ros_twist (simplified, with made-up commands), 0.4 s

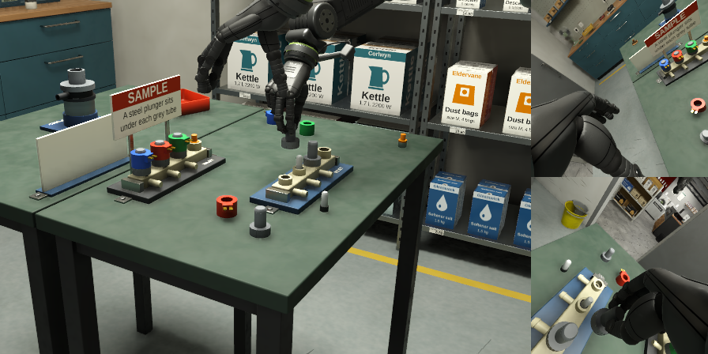R 523 17 112, 1 0 -100, 23 97 0, 11, tips 12 26 104, 20 50 105, 5 50 105, -8 36 47, -18 35 43. L 505 333 260, 0 0 -100, -100 0 0, 81, tips 13 10 103, 18 -89 104, 3 -90 105, -11 -90 102, -24 -88 86. Base. Camera 261 1067 447, 26 -89 -37, -96 -29 2

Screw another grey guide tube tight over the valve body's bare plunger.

right_twist: {linear: {x: -0.031, y: 0.032, z: -0.005}, angular: {x: 0.00, y: 0.01, z: 0.27}}
right_gripper: {position: 0.000}
right_thumb: {thumb_x: 0.000, thumb_y: -0.004, thumb_z: 0.000}
right_index: {index_x: 0.000, index_y: 0.000, index_z: 0.000}
right_middle: {middle_x: 0.000, middle_y: 0.000, middle_z: 0.000}
right_ring: {ring_x: 0.000, ring_y: 0.000, ring_z: 0.000}
right_little: {little_x: 0.000, little_y: 0.000, little_z: 0.000}
left_twist: {linear: {x: 0.000, y: 0.000, z: 0.000}, angular: {x: 0.00, y: 0.00, z: 0.00}}
left_gripper: {position: 0.081}
left_thumb: {thumb_x: 0.000, thumb_y: 0.000, thumb_z: 0.000}
left_index: {index_x: 0.000, index_y: 0.000, index_z: 0.000}
left_middle: {middle_x: 0.000, middle_y: 0.000, middle_z: 0.000}
left_ring: {ring_x: 0.000, ring_y: 0.000, ring_z: 0.000}
left_little: {little_x: 0.000, little_y: 0.000, little_z: 0.000}
cmd_vel: {linear: {x: 0.000, y: 0.000}, angular: {z: 0.000}}
